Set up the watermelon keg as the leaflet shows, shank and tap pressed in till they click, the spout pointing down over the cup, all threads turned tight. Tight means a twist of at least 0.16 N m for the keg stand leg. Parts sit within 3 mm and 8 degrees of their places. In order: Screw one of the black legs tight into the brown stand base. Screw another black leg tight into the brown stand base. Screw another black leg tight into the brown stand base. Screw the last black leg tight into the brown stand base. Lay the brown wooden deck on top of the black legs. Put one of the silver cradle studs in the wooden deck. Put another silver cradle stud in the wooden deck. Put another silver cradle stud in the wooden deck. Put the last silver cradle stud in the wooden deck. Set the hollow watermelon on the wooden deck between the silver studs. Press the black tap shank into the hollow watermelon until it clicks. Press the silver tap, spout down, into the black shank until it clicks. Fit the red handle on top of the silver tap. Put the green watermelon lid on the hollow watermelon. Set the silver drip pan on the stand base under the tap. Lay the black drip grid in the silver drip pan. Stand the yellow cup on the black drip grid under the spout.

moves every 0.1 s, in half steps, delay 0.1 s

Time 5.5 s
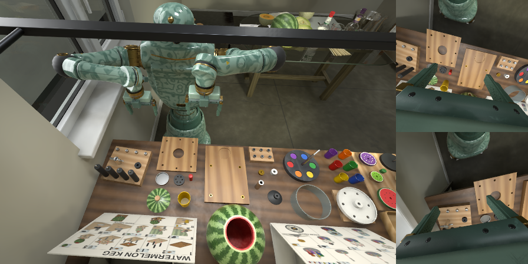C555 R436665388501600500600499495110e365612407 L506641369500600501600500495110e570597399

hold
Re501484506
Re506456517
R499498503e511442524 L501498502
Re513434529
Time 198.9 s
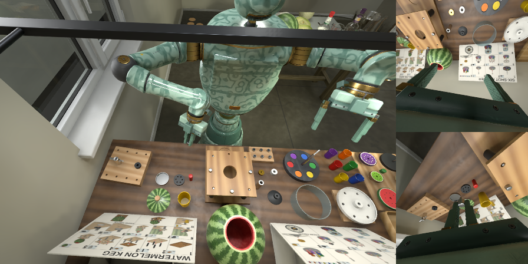C555 R496669348481592467587499450014e440599380 L608617327481587454592500461110e676596387

R603506485502466499500
R603510485499466498500
R602512488499466498500
R601512489499468498500
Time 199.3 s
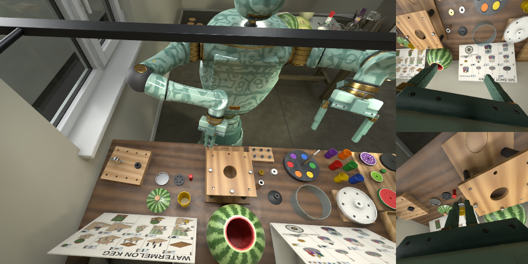C555 R519671345490593464597500474014e457600368 L608617327481587454592500461110e676596387

R593512488499470498500
R571510491499476498500
R546506494499484498500
R521502497
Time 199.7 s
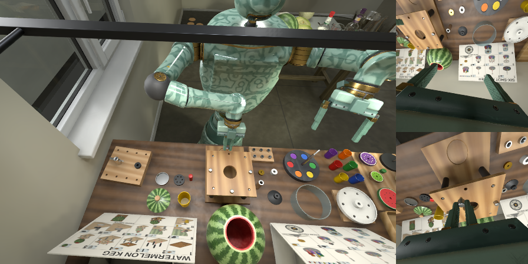C555 R537673343498593462600500494014e469602363 L608617327481587454592500461110e676596387

hold
R500500500500500500500
hold
R498502501
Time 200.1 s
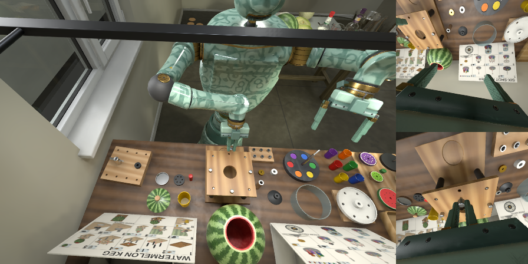C555 R539674343499593462600499496014e470602363 L608617327480587454592500461110e676596387

R496512502
R496526502
R498530501
R501526502
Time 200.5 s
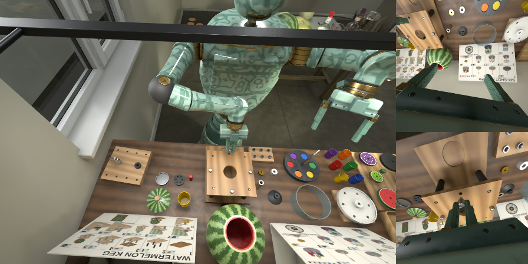C555 R539678343499593462600499496014e470605363 L608617327480587454592500461110e676596387

R501522502
R500516500
R501512502
R501510502
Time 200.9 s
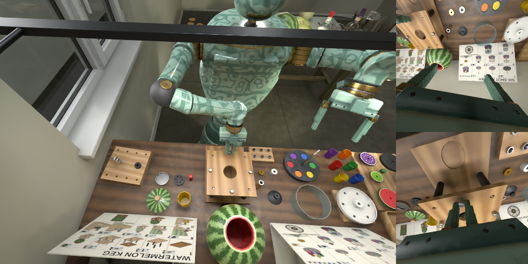C555 R539683343499593462600499496014e470607362 L608617327480587454592500461110e676596387

R501506502
hold
hold
R499500503502500499522
hold
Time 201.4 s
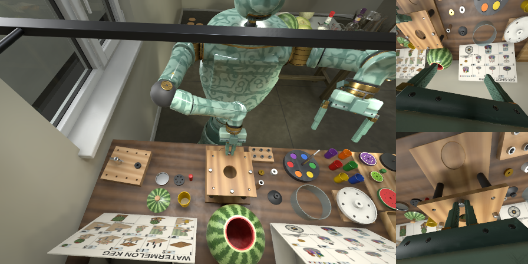C555 R539683343499593462600499496014e470608362 L608617327480587454592500461110e676596387

hold
hold
R500490500
R500472500
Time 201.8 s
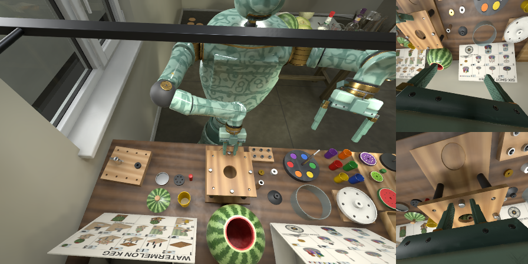C555 R539683343499593463600499496036e470608363 L608617327480587454592500461110e676596387

R486458498
R458456495
R431466490
R412480486e415490540
